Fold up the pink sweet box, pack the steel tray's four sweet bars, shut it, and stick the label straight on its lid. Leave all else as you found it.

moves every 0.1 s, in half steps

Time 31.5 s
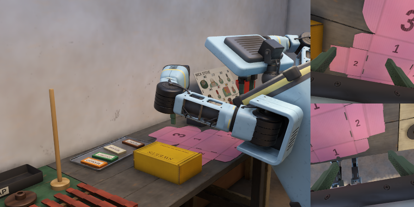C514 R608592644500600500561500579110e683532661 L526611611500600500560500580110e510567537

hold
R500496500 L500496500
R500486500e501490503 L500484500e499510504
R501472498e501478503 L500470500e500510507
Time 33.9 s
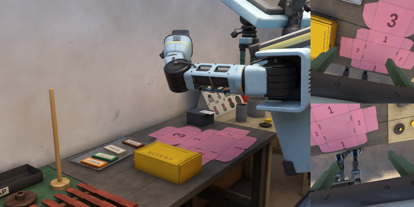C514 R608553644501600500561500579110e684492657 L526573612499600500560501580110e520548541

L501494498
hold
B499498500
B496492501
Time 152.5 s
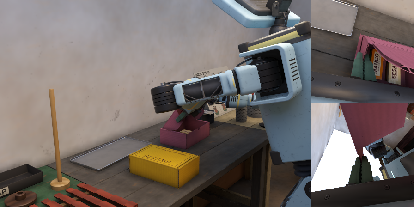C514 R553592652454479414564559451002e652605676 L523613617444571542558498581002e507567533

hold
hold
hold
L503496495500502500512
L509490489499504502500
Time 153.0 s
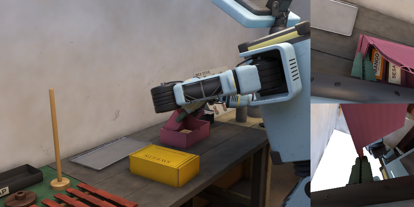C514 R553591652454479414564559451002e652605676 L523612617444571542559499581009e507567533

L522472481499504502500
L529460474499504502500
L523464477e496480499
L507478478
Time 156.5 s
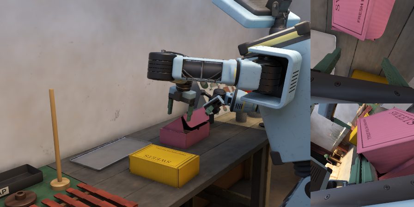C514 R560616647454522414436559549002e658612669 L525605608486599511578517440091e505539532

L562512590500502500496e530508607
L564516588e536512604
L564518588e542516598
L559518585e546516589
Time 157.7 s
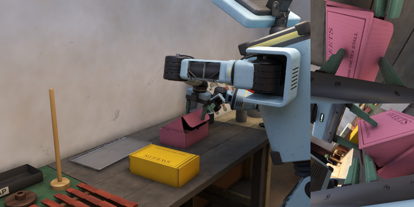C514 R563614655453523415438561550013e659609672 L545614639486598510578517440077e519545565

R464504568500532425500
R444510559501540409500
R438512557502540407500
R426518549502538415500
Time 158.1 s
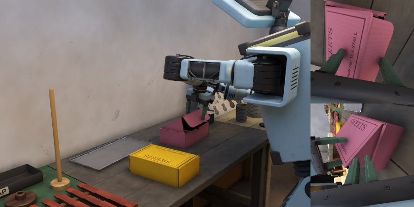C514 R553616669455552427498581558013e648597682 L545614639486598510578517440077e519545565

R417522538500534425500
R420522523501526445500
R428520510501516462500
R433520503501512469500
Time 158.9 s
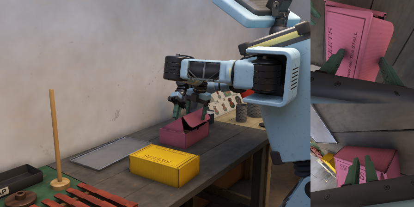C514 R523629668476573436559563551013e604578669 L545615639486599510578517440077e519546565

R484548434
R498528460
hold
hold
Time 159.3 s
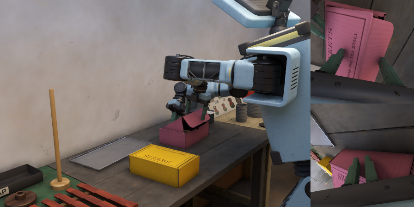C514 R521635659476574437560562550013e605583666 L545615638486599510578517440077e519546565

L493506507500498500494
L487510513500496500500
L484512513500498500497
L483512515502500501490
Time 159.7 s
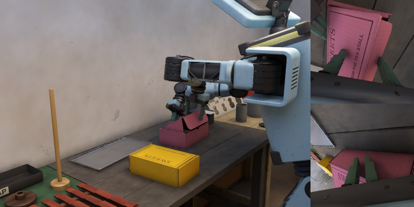C514 R521635659476574437560562550013e605583666 L544616640487599510579516441070e519547566

L485510512
L490508508502500501497
L496506502
L504510498
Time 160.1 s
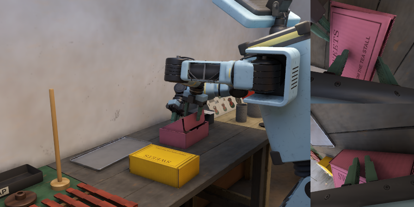C514 R521635659476574437560562550013e605583666 L542617641486598510579517441060e519547566

L509516494500498500500
L510520492
L509518494
L506514494
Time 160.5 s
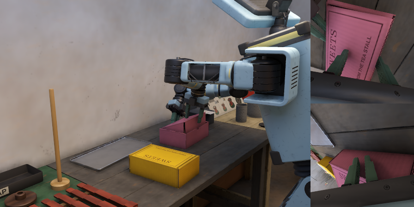C514 R521635659476574437560562550013e605583666 L543620640485598511579518442061e519549566

L505510496
hold
hold
R496482521500498500500 L512510489498502499513
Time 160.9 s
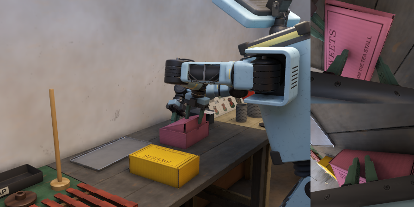C514 R521635659476574437560562550013e605583666 L544620640485598511579519442061e519549566

R493462546500496500500 L521516483497502498527
R508432563 L521522483e500504500
R529420568500500500527 L517526485499500497508
R540442551498502506500 L514520490
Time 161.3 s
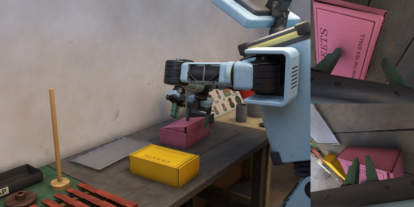C514 R523622671477574437559562551021e604574671 L547624637486598511579518441090e519550566

R542472523496504514500e579538551 L508514496
R545492511494504516500e585550542 L505512496
R547492510494506516500e580546532 L504510498
R545494508494506516500 L504510498
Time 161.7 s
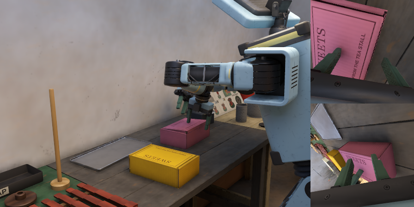C514 R532618676467569435554570547040e621584680 L548626637486598511579518441090e519551566

R553488511493506522500 L504510498
R580486517489510531500 L504518498
R608480526486512539500 L504522498
R623474529485514543500 L503516499
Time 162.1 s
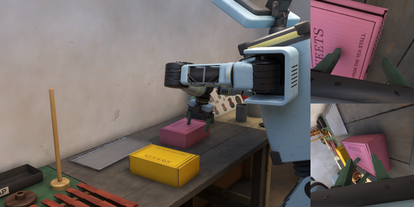C514 R549615680449555434540583538040e647594684 L548628637485598511579518441090e520553566

R623472529484518545500e668532487
R596478529482536531500e660514477
R566482530477556516500e645502467
R551484532474568507500
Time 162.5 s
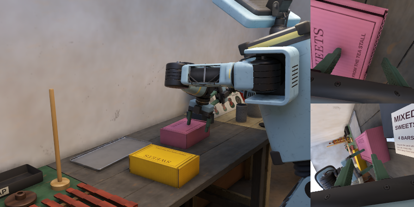C514 R570610686422533447527594519040e681598680 L548628637485598512579519442090e520553566

R547488534473574501500
R542494531476570501500
R530502520484552502500e568484466
R518510512492536502500
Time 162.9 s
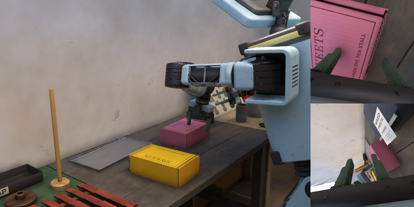C514 R579608692405527486529595489040e703594672 L548628637485598512579519442090e520553566

R512516511494530501500
R513518509496528499500e527478496
R514516507496528499500e523498484
R516512506496528502500e512538453
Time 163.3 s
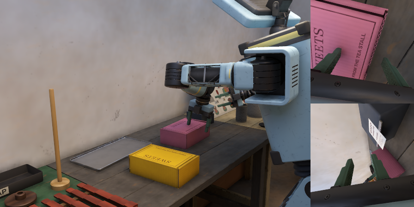C514 R583611694404527506525595481040e709591669 L548628637485598512579519442090e520553566

R512528503502528501500e499582412
R510552499507530500500e483600385
R509562497511530498500e478586386
R507540497508520498500e484548427
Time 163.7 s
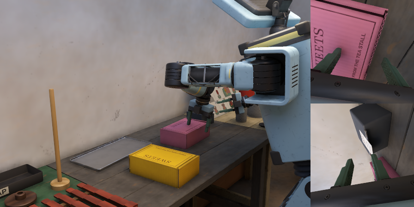C514 R585621693407525526520596480040e707609648 L548628637485598512579519442090e520553566

R501514498e493516474
hold
hold
hold
hold
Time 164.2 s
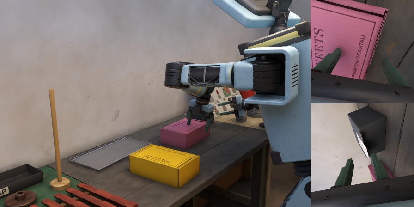C514 R585622692408525530520596480040e706611645 L548628637485598512579519442090e520553566

R488514507511500509484 L502488497
R477528509518502519500 L492466497496500495460
R469526510522502522500 L443452495493500493460
R466518511518500519492 L392450488489500488460
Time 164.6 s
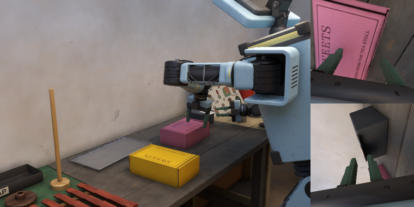C514 R581626694406511533509599491024e703612646 L544622636487599509579515441076e518550564

R466510511512500511500 L364450484488500485460
R472504510505500503484 L371454484490500486460
R485502504 L423470492494500491460e491486482
L475490498498500496467e498490496
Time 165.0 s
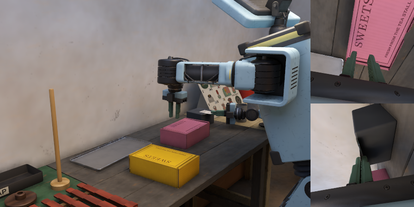C514 R576627695406504533504600497000e699613649 L519613633498600502580503441018e513546556

hold
hold
hold
R499474502486500488500
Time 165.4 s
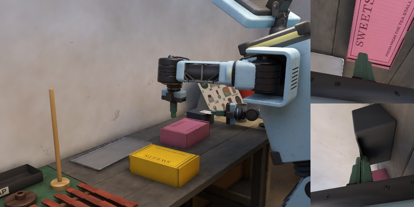C514 R576628695406504533504600497000e698614649 L519613633498600502580503441000e513546556

R497442498475500476500e487516479
R488416489473496472500
R477412480473492472500
R448440456480484479500
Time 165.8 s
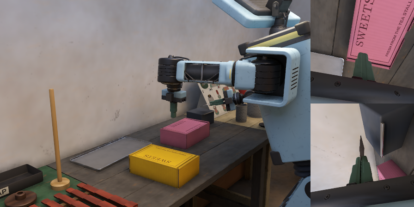C514 R572612693408528527522595479000e692616650 L519613633498600502580503441000e513546556

R420482429491476489500
R423508403496482495500
R447518385
R463522376
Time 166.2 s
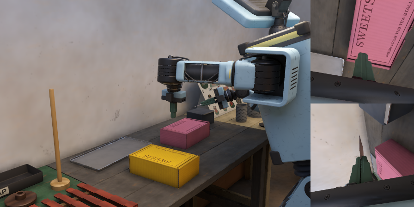C514 R558611674407534515530593477000e677622647 L519613633498600502580503441000e513546556

R465524380e463536401
R452524388e455528402
R438526396e444520404
R438522410e445512417
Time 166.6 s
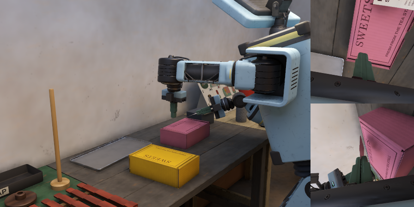C514 R547616648407534515530593478000e667629626 L519613633498600502580503441000e513546556

R447520428e455504434
R468512457e473500461
Re492500487
hold
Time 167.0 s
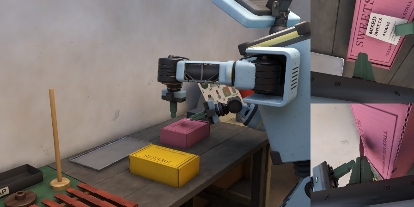C514 R540619638407534515530593478000e661629616 L519613633498600502580503441000e513546556

hold
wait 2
R500502500
hold
R500502500
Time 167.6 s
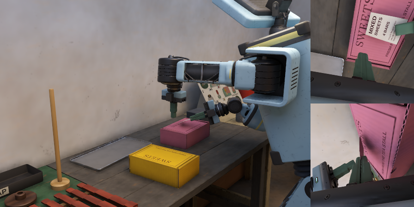C514 R540619638407534514530593478000e661629616 L519613633498600502580503441000e513546556

hold
hold
R502514501 L509506511
R503524502 L520512521
R503524502 L531520533
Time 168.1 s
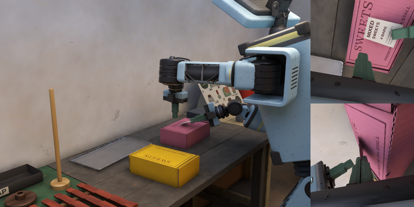C514 R540622638407534514530593478000e662629616 L522615636498600502580503441000e514547558

R502518501 L535524538
R500514500 L533530537
R500510500 L528534531
L520534521
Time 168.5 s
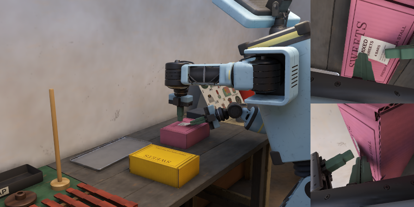C514 R540625638407534514530593478000e664629616 L528621643498600502580503440000e520552566

L511530512
L504528505
L502524501
L500514500
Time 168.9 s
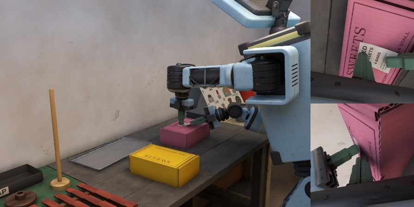C514 R540625638407534514530593478000e664629616 L529625644498600502580503441000e522555568

R500500500500500500513
R500496500
R504490501
R538486497498500499500
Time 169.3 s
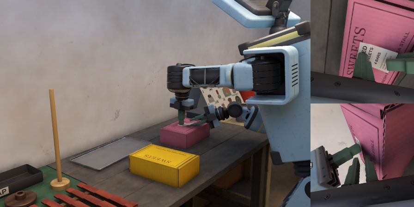C514 R542624638407534515530593478013e664629616 L529625644498600502580503441000e522555568

R571474502498500499527e562496508
R583468531e575492538
R581466562e576486566 L500510500
R579468579e578476581 L500500500
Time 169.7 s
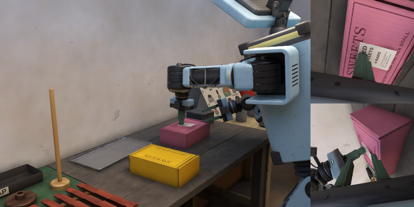C514 R559617647407534515530593477040e678627623 L529625644497600502580503441000e522555568

R575468586 L504490498
R569470584 L520492485e489484488
R564474577 L535500473
R553478562502498501500 L527512477
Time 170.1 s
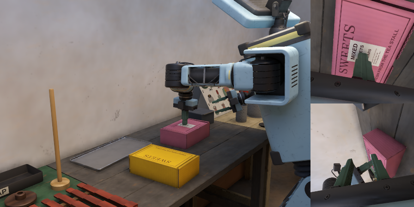C514 R574611665407534515530593477040e695619641 L534625641497600502580503440000e520553567

R537482546 L508516491
R518492527 L500514500500500500500
L500508500
L500500500
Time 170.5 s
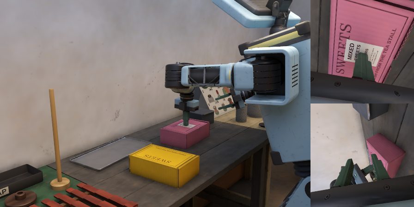C514 R578609670407534514530593478040e701613647 L535626640497600502580504441000e520553566

L502490497
R500500500 L519490486
L533498476
L525512481
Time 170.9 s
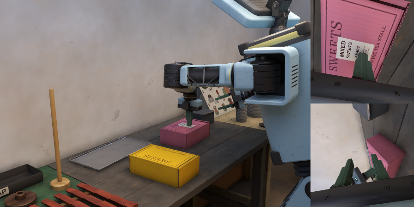C514 R578609670407534514530593478040e701614647 L539625637497600502580504440000e518553564

L508518491
L501514498
L500510500
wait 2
L498476499
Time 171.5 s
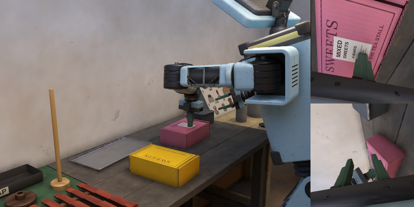C514 R578609670407534514530593478040e701614647 L540626637497600502580504441000e518554564

L493440493500500500540e489462488
L473416475500500500540e476446467
L457418452500500500540e466450443
L446426437500500500540e461456428
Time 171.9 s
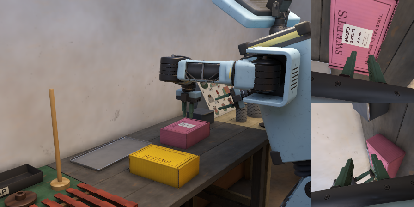C514 R578609670407534514530593478040e701614647 L535611631497600502580504441033e513544557

L441430434500500500540e465460423
L442438435498500499540e471466425
L446442440498500499528e479468431
L457454452
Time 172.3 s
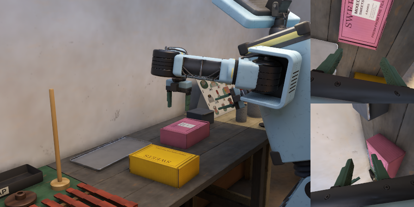C514 R578609670407534514530593478040e701614647 L522597617497600502580504441090e507536540

L468466464
L483486482
hold
hold
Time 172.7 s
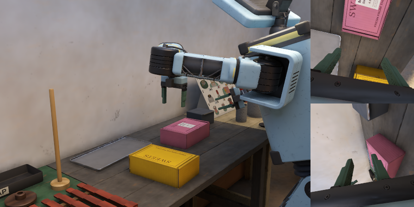C514 R578609670407534514530593478040e701613646 L518592612497600502580503441090e506534535

hold
L500500500
hold
hold
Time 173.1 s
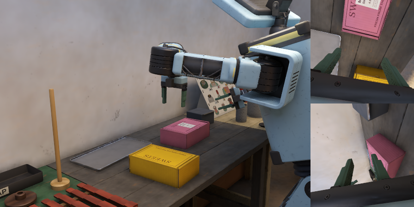C514 R578609670407534514530593478040e701613646 L518592612497600502580503441090e506534535

hold
hold
hold
hold
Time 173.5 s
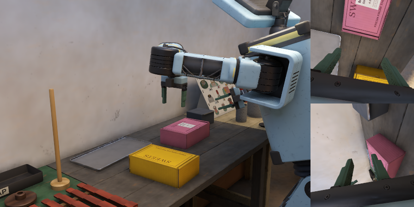C514 R578609670407534514530593478040e701613646 L518592612497600502580503441090e506534535

done
